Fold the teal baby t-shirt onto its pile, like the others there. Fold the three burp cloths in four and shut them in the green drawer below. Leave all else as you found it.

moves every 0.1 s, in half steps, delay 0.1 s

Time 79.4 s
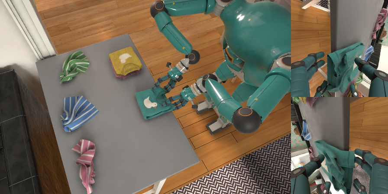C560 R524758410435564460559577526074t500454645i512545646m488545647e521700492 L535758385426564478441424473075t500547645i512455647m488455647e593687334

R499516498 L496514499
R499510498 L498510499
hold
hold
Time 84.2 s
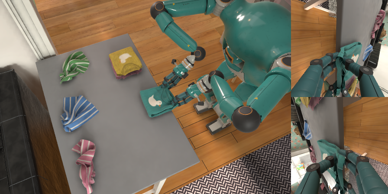C560 R532755414435564459559577526000t500489646i512506647m488506648e521700491 L544754388426564478441424473000t500512647i512494648m488495648e592685335

R513500506 L511500505e497504503
L506500502
hold
hold
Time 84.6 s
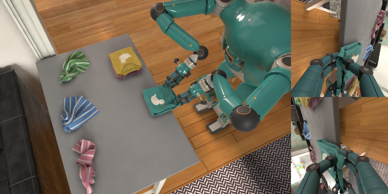C560 R534755415435564460559577526000t500489646i512506647m488506648e521700490 L546754389426564478441424473000t500512647i512494648m488495648e592685335

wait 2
R500498500t500526485i500482490m500479489
R500496500t500512492i500495495m500492494
R498494499t500493498i500512499m500511498
R496494499t500483500i500520500m500518499
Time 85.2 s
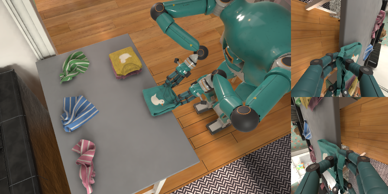C560 R534754415435564460559577526003t500488645i512509646m488508646e521700490 L546754389426564478441424473000t500512647i512494648m488495648e592685335

R495492497t500481501i500521501m500521500
R493492496t500487500i500513500
R489492495t500496500i500505500m500506500
R487494494
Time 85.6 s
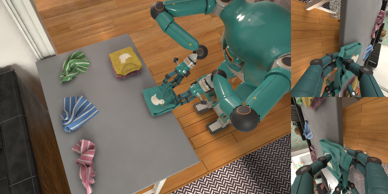C560 R532752414435564460559577526039t500471645i512528646m488528646e521698491 L546754389426564478441424473000t500512647i512494648m488495648e592685335

R482494491
R476494489i500499500
R474496489
R478500490
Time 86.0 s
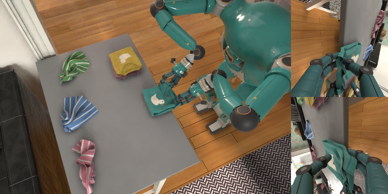C560 R528751412435564460559577526039t500472646i512527646m488528646e521697492 L546754389426564478441424473000t500512647i512494648m488495648e592685335

R482500491
R485500494
R489500495
R493502496
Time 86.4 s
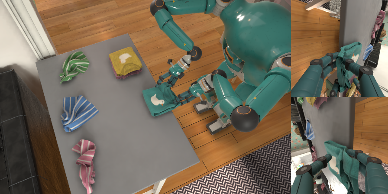C560 R524751411435564459559577526039t500472646i512527646m488528646e520696493 L546754389426564478441424473000t500512647i512494648m488495648e592685335

R496500499
hold
R500500500
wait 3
R502502501t500505500i500495500m500495500
R504504501
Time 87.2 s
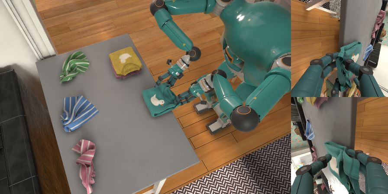C560 R524751410435564459559577526038t500472646i512527646m488527646e520696493 L546754389426564478441424473000t500512647i512494648m488495648e592685335

R504506501t500505500i500495500
R503506503t500505500i500495500m500496500e501498496
R503504503t500505500i500495500m500496500
R504504501t500505500i500495500m500496500
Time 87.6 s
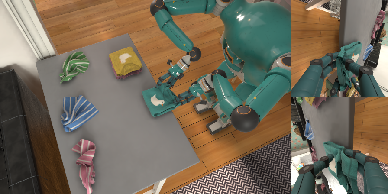C560 R525752411435564459559577526024t500479646i512520646m488521646e521696493 L546754389426564478441424473000t500512647i512494648m488495648e592685335

R504504501t500505500i500495500m500496500
R504504501t500505500i500495500m500496500
R504504501t500505500i500495500m500496500
R502504501t500505500i500495500m500496500
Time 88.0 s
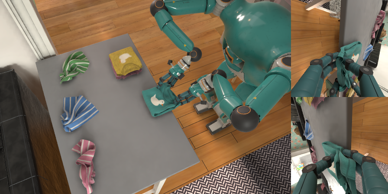C560 R526753411435564459559577526014t500485646i512515647m488517646e521697493 L546754389426564478441424473000t500512647i512494648m488495648e592685335

R501506502t500505500i500495500m500496500
R503506503t500505500i500495500m500495500
Rt500505500i500494500m500495500
R502502501t500506499i500494499m500495500
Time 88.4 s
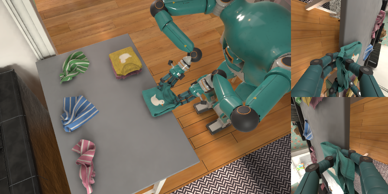C560 R526754412435564459559577526006t500489646i512511647m488513647e521698493 L546754389426564478441424473000t500512647i512494648m488495648e592685335

Rt500502499i500492499m500494500
Ri500492499m500493500
Ri500497498m500492499
Rm500492499
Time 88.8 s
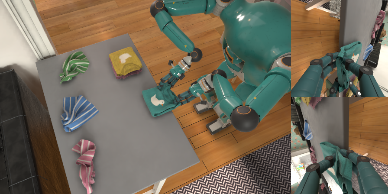C560 R526754412435564460559577526004t500487647i512509648m488509648e521698492 L546754389426564478441424473000t500512647i512494648m488495648e592685335

Rm500491498
Rt500508497i500492498m500493497
Rt500518492i500484494m500487493
Rt500526486i500478490m500480489
Rt500528484i500478488m500478488
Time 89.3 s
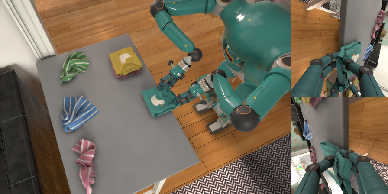C560 R526754412435564459559577526002t500488647i512507647m488507648e521698492 L546754389426564478441424473000t500512647i512494648m488495648e592685335

Rt500528484
hold
Lt500473485i500520489m500520489
Lt500487492i500507494m500507494
L500496500t500506498i500489498m500488498
L498494499t500516499i500481499m500482499
L496492499t500519500i500479500m500479500
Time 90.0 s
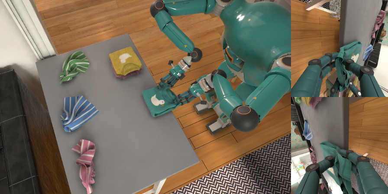C560 R526754412435564459559577526001t500488646i512507647m488507648e521698492 L546754389426564478441424473008t500514645i512489646m488489646e592684335

L494492498t500513501i500487501
L491494496t500504500i500495500m500494500
L489494495
L485494494t500499500m500501500
